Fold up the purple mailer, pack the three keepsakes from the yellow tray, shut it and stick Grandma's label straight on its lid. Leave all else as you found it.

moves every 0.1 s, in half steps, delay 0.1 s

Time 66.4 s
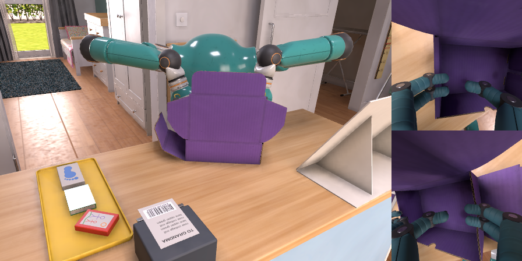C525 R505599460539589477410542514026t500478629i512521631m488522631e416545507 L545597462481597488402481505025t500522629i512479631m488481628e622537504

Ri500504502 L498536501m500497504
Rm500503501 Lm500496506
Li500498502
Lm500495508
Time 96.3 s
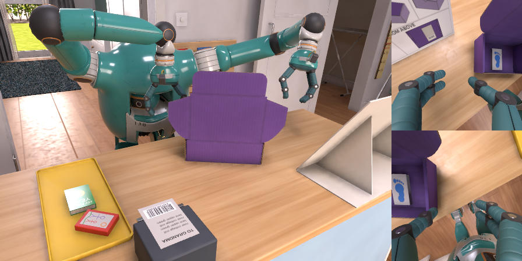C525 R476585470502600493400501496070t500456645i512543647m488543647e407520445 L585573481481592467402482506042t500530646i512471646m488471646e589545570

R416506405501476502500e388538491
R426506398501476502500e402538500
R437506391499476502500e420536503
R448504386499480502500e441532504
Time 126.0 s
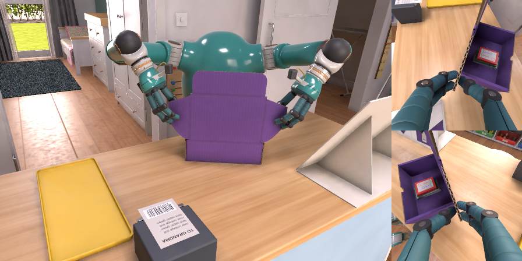C525 R486579446554581477461500408001t500491646i512507647m488512647e435551529 L564579442444581484471499596000t500509645i512495646m488491647e624544521

Rt500523486i500483491m500479490 Lm500521490
Rt500522487
R500500500500502500500 L502500501500498500500
R499504502500506500500 L501504504500494500500
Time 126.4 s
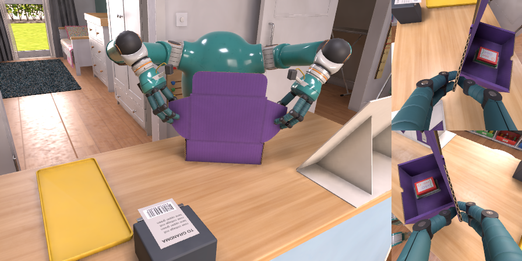C525 R487579446554581477461500408000t500493644i512505645m488510646e435551529 L564579442444581484471499596000t500508644i512496645m488492646e624544521

R500506508500514500500 L500506508500486500500
R502506514501524502500 L500508515500476500500
R503506520501536502500 L497508519502464499500
R509506525502546499500 L495506526502454499500
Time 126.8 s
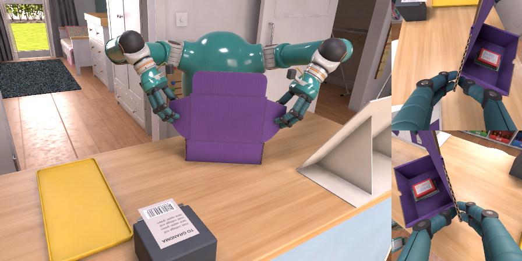C525 R487580448551581472452500412000t500493644i512505645m488510646e431551531 L564579444446581477462500592000t500508644i512496645m488492646e629543523

R514502527500552500500 L488504530500448500500
R521500530498556501500 L482502534498444501500
R527498530498560499500 L476500534497440503500
R531498529495562497500 L471500531497438503500e484454511
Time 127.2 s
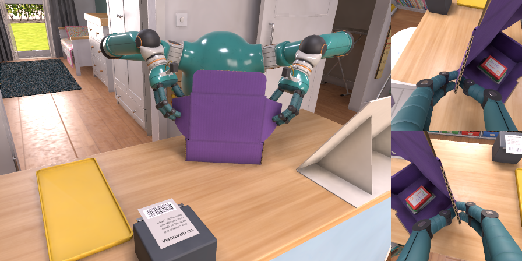C525 R489580453537581454423499436000t500493644i512505645m488510646e423547538 L562580449458581458431501572000t500508644i512496645m488492647e636536530

R535498523495562497500 L466500528497438503500e465452499
R541500520493566498500 L463502523495434504500
R542502516491566496500 L462504519491434505500
R540502510490558494500 L462504514491442505500
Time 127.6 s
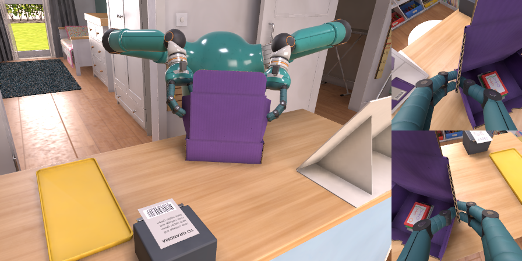C525 R495580458512578439402498479000t500493644i512506645m488509646e428542536 L557580455481578441405501532000t500508644i512495645m488494646e630527531

R535502505491546496500 L465504509490454503500
R530504504491530498500 L471506506490470503500
R521504502491514498500i500481491m500484492 L478506504492484502500i500518491m500516491
R513502501496504499500
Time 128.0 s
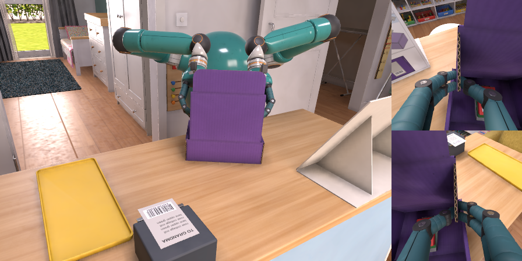C525 R501581459491574433401501514000t500493644i512508646m488507645e439541529 L551580457501573432400499497000t500508644i512494645m488495646e618524526

R508500500
hold
hold
Li500520491m500515493
R505504505492498500500 L493506506492502500500
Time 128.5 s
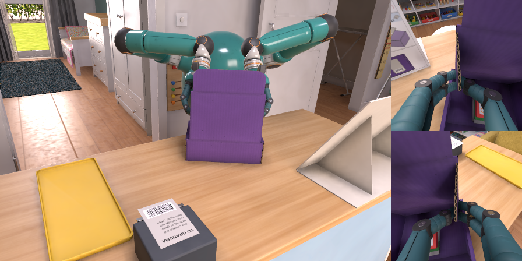C525 R502581459489572432401502517000t500493644i512508646m488507645e440541528 L550581457503572431400499494000t500508644i512493646m488495645e616524526

R506516513476498502500 L494518514475502501500
R506526521463498502500t500520488i500479490m500486493 L494528522463504502500
R506530521459498501500 L496532524459504501500e497518490
R503532518459496503500 L497534519461504500500e489524484
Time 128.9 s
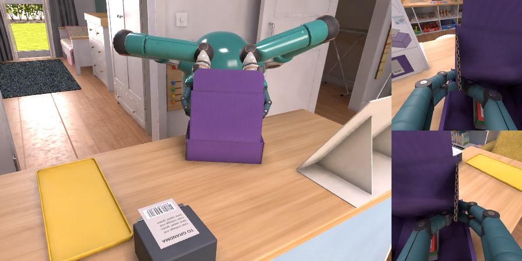C525 R502583462488560421402503517000t500493644i512508646m488507645e438543529 L550583459503560420400497495000t500508644i512493646m488495645e617525525

R500534516462496504500 L498536517463504500500e492532479
R497532513466494503500 L504534514466506499500e492538479
R496526509472492505500e499510498 L507530511472508497500e498534484
R493520506479492506500e511468501 L506522507479508498500e501526489
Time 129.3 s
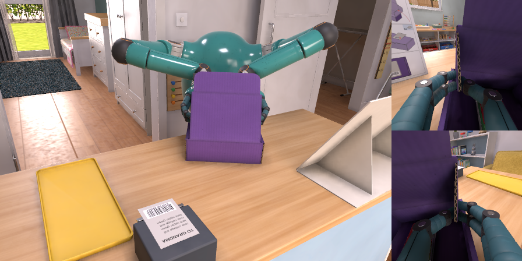C525 R501589465489535407401505514000t500493644i512508646m488507645e436551528 L551588463500535406400495498000t500508644i512494646m488495645e616531522

Re513464501 L503514503
R500504500 L500506500498502499500
hold
hold
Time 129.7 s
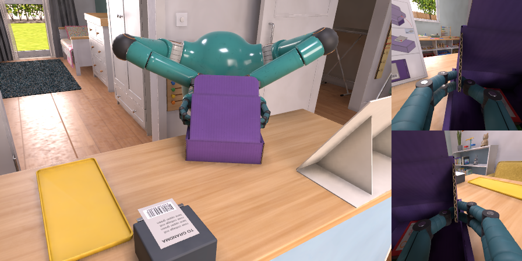C525 R500591466491526404401504510000t500493644i512507645m488507645e438546528 L553590464498525403400496501000t500509644i512495646m488495646e616535521

hold
L499502502t500486492i500513494m500510495
L498500507t500496499i500503499m500503499
L499494519508500498500t500501500i500499500m500499500
L499488534516500498500t500502500i500498500m500498500
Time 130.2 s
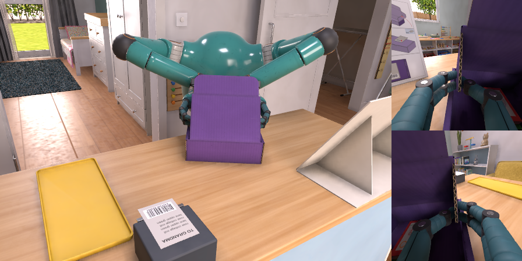C525 R500591466491526404401504510000t500493644i512507645m488507645e438546528 L553590464498526403400496501000t500509645i512494646m488494646e617535521

L500484546523502500500t500503500i500497500m500497500
L504482553529500498500t500505500i500494500m500493500
L516482552536500496500t500514500i500484499m500483499
L532482543538500496500t500518501i500477499m500479500e551458548
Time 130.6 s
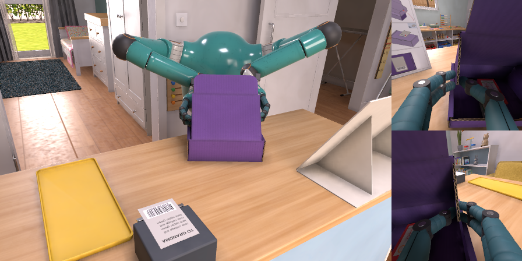C525 R500591466491526404401504510000t500493644i512507645m488508645e438546528 L553588474498541409400497501006t500513645i512489647m488490646e620529525

R500504500501500502500e510486499 L566478523525506491500t500514500i500483500m500484500
R500506500499498502500e515472500 L593468508510516483500t500508500i500492500e614512577
R500506500e517468502 L598452496506524476500i500499501e621532585
R498508499e519468501 L584434488508530469500e597534581
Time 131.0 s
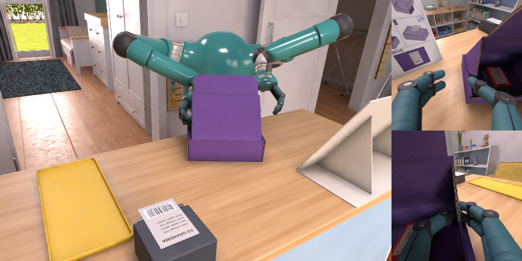C525 R500591466492525403400503509000t500493644i512507645m488508645e439543528 L566583480497557418400505507042t500530645i512470646m488471646e638525538

R498508499499500502500e523468500 L548412479515534463500e549512551
R498508499e523470500 L517396472519536457500e508494512
R497508497498498501500e523468502 L500386471523540456500e475480484
R495508497e523468502 L493388473527542453500e455474465
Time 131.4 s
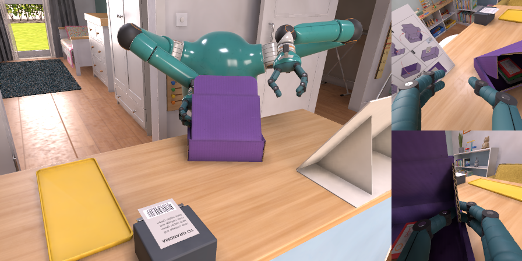C525 R500592466492523403400503509000t500493644i512507645m488508645e443536529 L578565476494566425409528532044t500531645i512470647m488470646e650528549

R498506499501500502500e517480502 L464404475525546454500e430464449
Re510494499 L431430475523550456500
L405456478519548464500
L391476482514546469500
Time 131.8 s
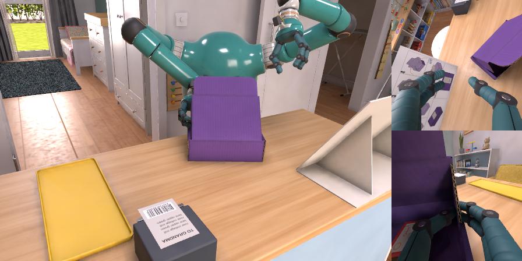C525 R499592466493522403400502508000t500493644i512506645m488508646e446532529 L570545471495581441439544566044t500531645i512471647m488470646e636521539

L388490483513546472500
L386490484511544472500
L384490484511544472500
L388494483512542474500
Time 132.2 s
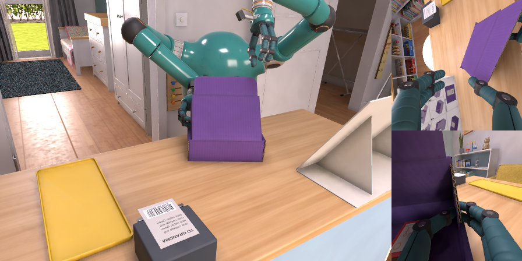C525 R499592466493522403400502508000t500493644i512506645m488508646e447532529 L546541468495588452476546586044t500531645i512471647m488470646e611516529

L418518487509532481500
L452542492505520488500
R499504498 L482536495
hold
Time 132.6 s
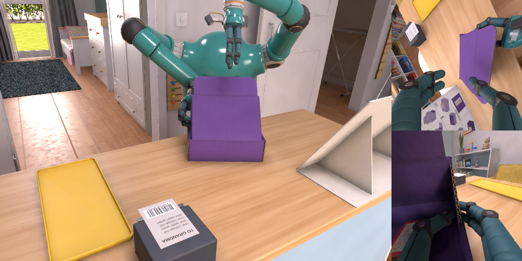C525 R499592466493522403400503508000t500493644i512506645m488508646e447532529 L528544466498591459504541591044t500531645i512471647m488470646e590517525

hold
hold
L499532511500494500500e512500499
L496560524500486500500
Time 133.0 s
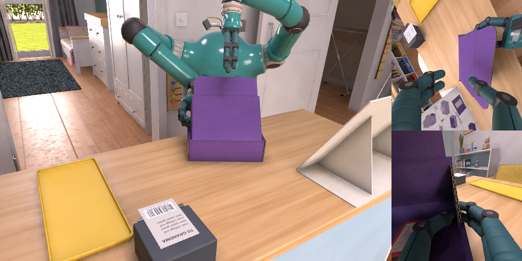C525 R499592466493522403400503508000t500493644i512506645m488508646e447532529 L527547466498591459504541591044t500531645i512471647m488470646e590518525

L498560530498490501500
L499544527
L501538525498500501500
Rt500520489i500480489 L499540521496500499500
